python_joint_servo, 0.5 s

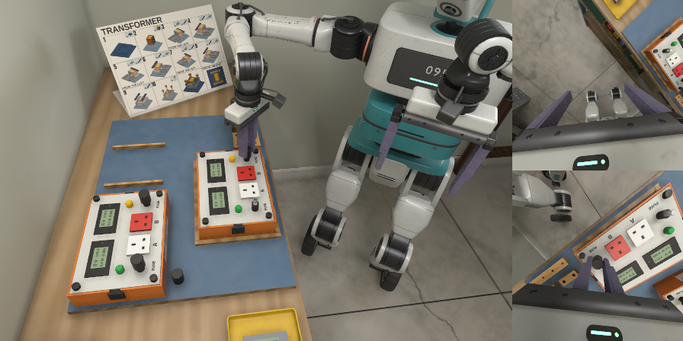R joints 77 84 -72 120 -89 95 -44, 354 -388 106, 0 0 -100, 98 -18 0, 25. L joints 120 13 -92 80 -62 99 -111, 440 22 293, 0 0 -100, 0 -100 0, 128. Torso joints 320. Base. Camera 1001 -63 771, -63 -29 -72, -45 89 4
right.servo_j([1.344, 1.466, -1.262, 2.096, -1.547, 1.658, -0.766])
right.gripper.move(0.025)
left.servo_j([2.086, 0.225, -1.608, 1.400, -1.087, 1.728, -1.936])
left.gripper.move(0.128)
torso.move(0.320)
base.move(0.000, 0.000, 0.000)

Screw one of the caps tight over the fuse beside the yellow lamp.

right.servo_j([1.314, 1.468, -1.231, 2.092, -1.547, 1.658, 0.027])
right.gripper.move(0.013)
left.servo_j([2.086, 0.224, -1.608, 1.399, -1.087, 1.728, -1.936])
